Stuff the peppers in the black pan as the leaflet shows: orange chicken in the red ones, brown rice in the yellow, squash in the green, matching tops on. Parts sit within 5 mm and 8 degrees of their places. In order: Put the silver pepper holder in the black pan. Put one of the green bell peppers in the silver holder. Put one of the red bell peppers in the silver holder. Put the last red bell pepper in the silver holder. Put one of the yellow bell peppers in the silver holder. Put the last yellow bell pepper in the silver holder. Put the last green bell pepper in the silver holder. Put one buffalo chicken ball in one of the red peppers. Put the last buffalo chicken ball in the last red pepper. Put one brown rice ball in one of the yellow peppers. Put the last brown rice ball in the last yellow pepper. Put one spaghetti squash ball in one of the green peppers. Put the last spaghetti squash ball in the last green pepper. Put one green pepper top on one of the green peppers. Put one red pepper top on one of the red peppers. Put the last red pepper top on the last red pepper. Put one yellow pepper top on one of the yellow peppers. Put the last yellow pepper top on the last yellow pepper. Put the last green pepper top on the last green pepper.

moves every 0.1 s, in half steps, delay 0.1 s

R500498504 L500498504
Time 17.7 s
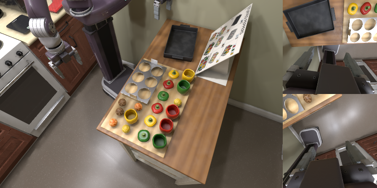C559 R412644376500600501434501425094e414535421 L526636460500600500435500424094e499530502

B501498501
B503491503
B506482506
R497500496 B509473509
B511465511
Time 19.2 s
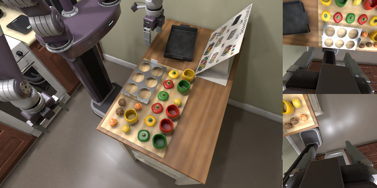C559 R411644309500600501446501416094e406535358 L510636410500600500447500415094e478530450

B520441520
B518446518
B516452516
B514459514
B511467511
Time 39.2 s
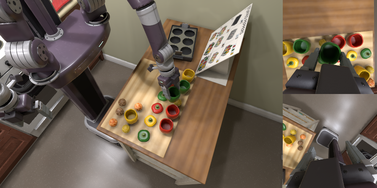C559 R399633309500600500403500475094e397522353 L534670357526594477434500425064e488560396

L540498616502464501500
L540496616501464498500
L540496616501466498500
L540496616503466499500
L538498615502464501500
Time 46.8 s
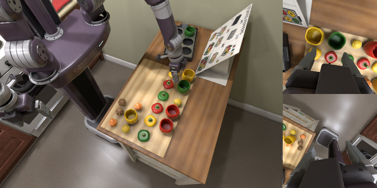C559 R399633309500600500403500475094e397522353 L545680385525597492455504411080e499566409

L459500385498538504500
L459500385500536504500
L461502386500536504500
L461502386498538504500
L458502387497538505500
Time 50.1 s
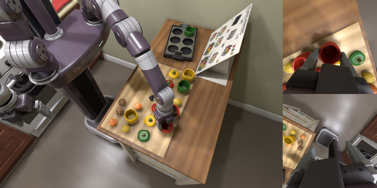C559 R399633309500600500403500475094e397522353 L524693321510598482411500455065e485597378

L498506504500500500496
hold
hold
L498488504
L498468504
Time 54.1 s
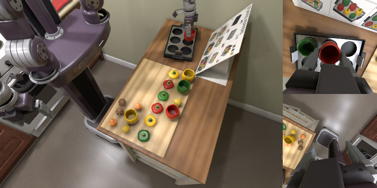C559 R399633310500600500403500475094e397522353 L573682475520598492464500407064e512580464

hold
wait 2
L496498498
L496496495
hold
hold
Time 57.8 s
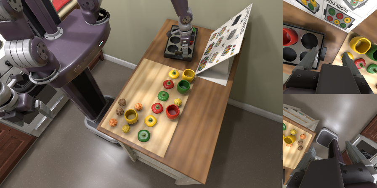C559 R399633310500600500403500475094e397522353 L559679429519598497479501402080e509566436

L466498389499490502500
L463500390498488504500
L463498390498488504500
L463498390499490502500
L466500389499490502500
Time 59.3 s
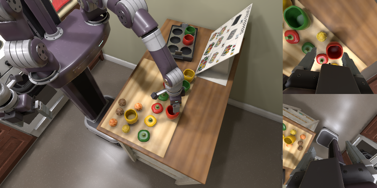C559 R399633309500600500403500475094e397522353 L534682344514599502509501400080e490581385

L495512484
hold
hold
hold
hold
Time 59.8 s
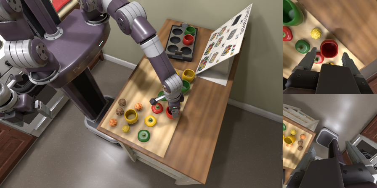C559 R399633309500600500403500475094e397522353 L533684340514599501509500400080e489586382

hold
L500498504
L502498505
hold
L500500504
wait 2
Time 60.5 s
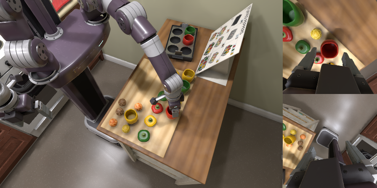C559 R399633309500600500403500475094e397522353 L534684341514599501509500400080e489586383

L498506504
L498518504
L498534504
L498544504
L498540504
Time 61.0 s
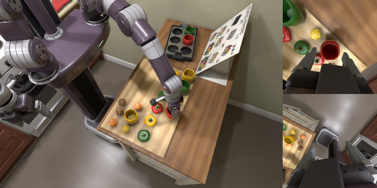C559 R399633309500600500403500475094e397522353 L534688341514599501509500400080e490590382

L499526502500500500482
L499512502
hold
hold
hold
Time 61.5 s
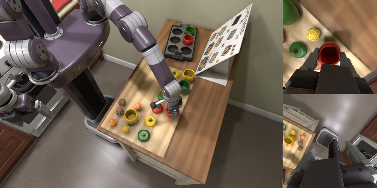C559 R399633309500600500403500475094e397522353 L534694341514599502509500400066e490595382

L498504504500500500496
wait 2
L498486504
L499466506
L504434518
L505418541
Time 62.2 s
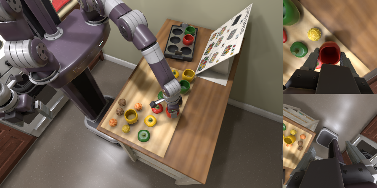C559 R399633309500600500403500475094e397522353 L534691341514599501509500400065e490592382

L508422570500498500500
L513438595502496501500
L516464610502494501500
L519482619
L518492620502496501500
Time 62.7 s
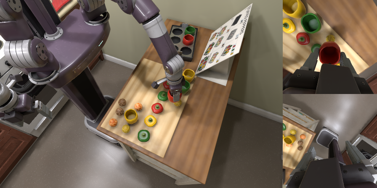C559 R399633309500600500403500475094e397522353 L536676359514599501511500401065e492570392

L518494620502496501500
L518496620502496501500
L517498622502496501500
L516498619502496501500
L517498618500496500500
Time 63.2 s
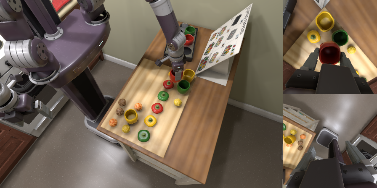C559 R399633309500600500403500475094e397522353 L541675390513599502514500401065e498562409

L519498619501494498500
L518498620
L516498619502496501500
L516498619502496501500
L518498620503496499500
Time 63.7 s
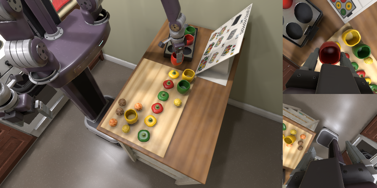C559 R399633309500600500403500475094e397522353 L546675420513599502518499402065e502559427

L518498620503496499500
L517498618500496500500
L517500618500496500500
L517500618503496499500
L516502619503496499500
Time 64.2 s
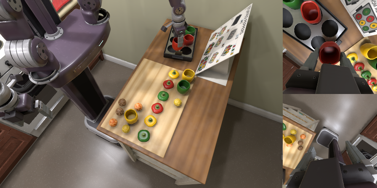C559 R399633310500600500403500475094e397522353 L550675450513599502521499402065e505560446

L516502619501494498500
L519504619
L519506619503496499500
L518510616503496499500
L516514610
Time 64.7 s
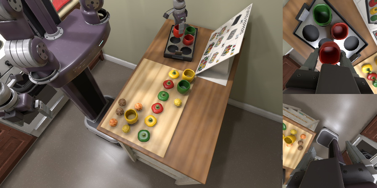C559 R399633310500600500403500475094e397522353 L555677481513599503524500403065e506566464

L513520600501496498500
L509522573
L504522543
L501512516
hold
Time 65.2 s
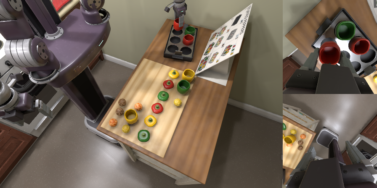C559 R399633310500600500403500475094e397522353 L558682502513599503527500404065e506578477

L498496499
hold
hold
hold
L499498497
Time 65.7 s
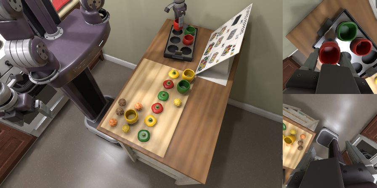C559 R399633310500600500403500475094e397522353 L558683503514599504527500404065e506578477

L497496496
L497496496
hold
hold
hold
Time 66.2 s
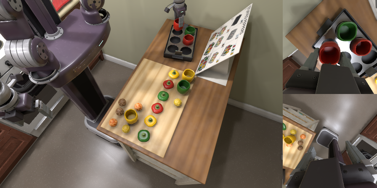C559 R399633310500600500403500475094e397522353 L558683503514599504527500404065e506578477

L496512498
L497530496
L497548496
L498554499
Re500502500 L498544499e511534506
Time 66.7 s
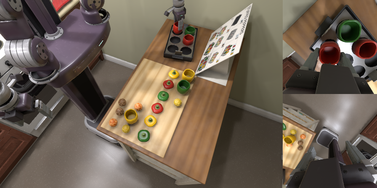C559 R399633310500600500403500475094e397522353 L558690502513599504527500404065e507583477

L498526499
L496510498
hold
hold
hold
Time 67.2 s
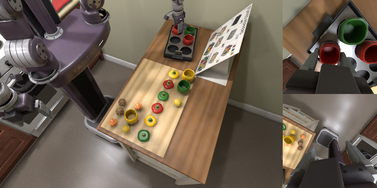C559 R399633310500600500403500475094e397522353 L558695502514599504527500404065e509588478

L498498499500500500500
hold
hold
hold
L498498499500500500510
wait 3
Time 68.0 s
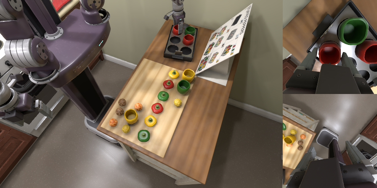C559 R399633310500600500403500475094e397522353 L558696502514599504527500404075e509588478

hold
L498486499
L496472498
L498450478500498500500
L499434454499496502500
L502438424499492502500
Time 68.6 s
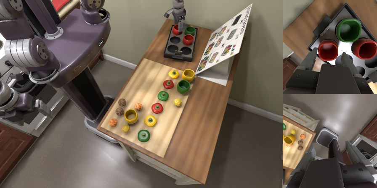C559 R399633310500600500403500475094e397522353 L558689500514599504528500404075e508583477

L501454401498486504500
L501472387497482505500
L503480384496480507505
L501488383496480507500
L499494382495480504500
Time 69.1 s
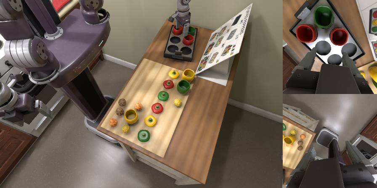C559 R399633310500600500403500475094e397522353 L559680474510599504541500409080e510570462

L501496383495482504500
L502496381495482504500
L502498381495482504500
L502500381495480504500
L502500381495480504500
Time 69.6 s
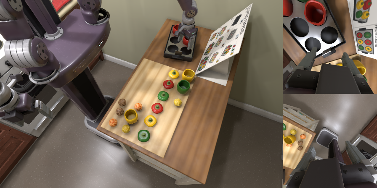C559 R399633310500600500403500475094e397522353 L560679443506600503556499417080e512569443

L502500381495480504500
L501504383497482505500
L501506383497482505500
L501510387496482503500
L502514394495484502500
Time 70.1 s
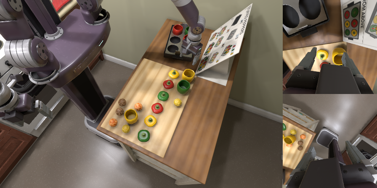C559 R399633310500600500403500475094e397522353 L561680413501600502569501428080e513574425

L499518420496490503500
L498520452497496501500
L500516479
L499506493
hold
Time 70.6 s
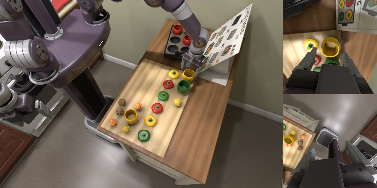C559 R399633309500600500403500475094e397522353 L562685399500600500574500433080e512582416

hold
L499508502
L498518504
L498534504
L498544504
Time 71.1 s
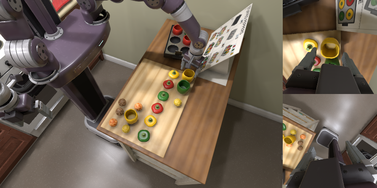C559 R399633309500600500403500475094e397522353 L562687398500600500574500432080e513584416

L497540501
L497524501501500498483
L500510500
L497506501500500500500
hold
